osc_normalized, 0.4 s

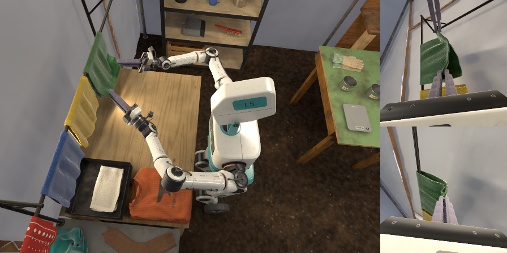R 623 -354 1264, 88 32 35, 38 -3 -92, 5. L 638 -156 1264, 71 -64 30, 37 -2 -93, 10. Base. Camera 327 543 2304, -6 -45 -89, -100 1 6

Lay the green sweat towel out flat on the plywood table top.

[-0.117, 0.018, 0.023, 0.010, 0.191, 0.007, 0.91, -0.122, 0.017, 0.022, 0.013, 0.179, 0.001, 0.87, 0.000, 0.000, 0.000]
